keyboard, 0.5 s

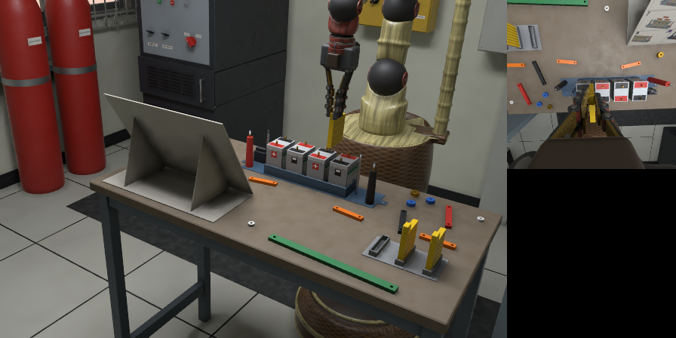R 232 457 1376, -2 100 -1, -83 -1 56, 12. Base. Camera 713, 1 42 91, 100 -2 0

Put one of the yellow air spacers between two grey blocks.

> d2 f31 w11 e1 x12
